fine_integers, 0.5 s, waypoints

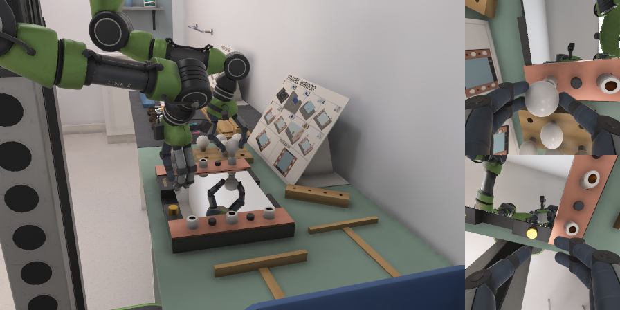R 195 -123 132, 0 0 -100, 34 -94 0, 31, tips 0 -24 145, 12 23 146, -12 23 146. L 399 142 103, 27 -7 -96, -94 21 -28, 37, tips 0 28 145, 12 -26 147, -12 -27 147. Base. Camera 90 -908 505, 27 89 -37, 96 -28 3
19462,-12328,13194,30923,5378,63,3064,0,-2438,14514,1152,2342,14630,-1151,2331,14616,39941,14205,10268,-18415,23127,-3320,3734,0,2798,14477,1152,-2568,14674,-1152,-2723,14651,0,0,0

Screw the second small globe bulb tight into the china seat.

19482,-12298,13192,30916,5377,66,3050,0,-2446,14509,1151,2421,14624,-1151,2308,14614,40187,14349,10303,-1510,30992,-4146,2231,0,1493,14182,1152,-1539,14421,-1152,-1791,14428,2,-7,-1
